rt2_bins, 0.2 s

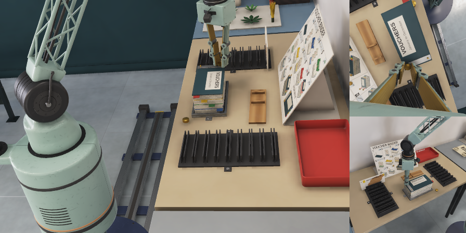R 459 -535 124, 0 0 -100, 50 86 0, 24. Camera -1107 -678 942, 81 19 -56, 13 -98 -13

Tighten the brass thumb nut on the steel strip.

0 128 128 128 128 128 129 200
